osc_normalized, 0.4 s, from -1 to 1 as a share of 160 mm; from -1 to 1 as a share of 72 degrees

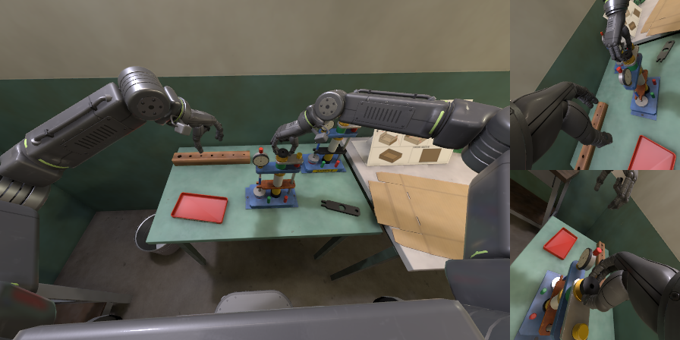R 535 -119 291, 0 0 -100, 35 94 0, 28, tips 14 19 104, 20 59 105, 5 58 105, -9 36 47, -18 35 43. L 508 105 362, 0 0 -100, -76 65 0, 56, tips 13 -5 105, 20 -73 105, 5 -73 105, -8 -33 55, -18 -33 50. Base. Head -3 50. Camera 132 -4 687, 64 -3 -77, -5 -100 0

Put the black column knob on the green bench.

[-0.002, 0.000, 0.018, 0.000, 0.000, 0.000, 0.67, 0.000, 0.000, 0.000, 0.000, 0.000, 0.000, 0.000, 0.000, 0.000, 0.000, 0.000, 0.000, 0.000, 0.000, 0.000, -0.001, 0.000, 0.000, 0.000, 0.000, 0.000, -0.38, 0.000, 0.000, 0.000, 0.000, 0.000, 0.000, 0.000, 0.000, 0.000, 0.000, 0.000, 0.000, 0.000, 0.000, 0.000, 0.000, 0.000, 0.000, 0.000, 0.000]
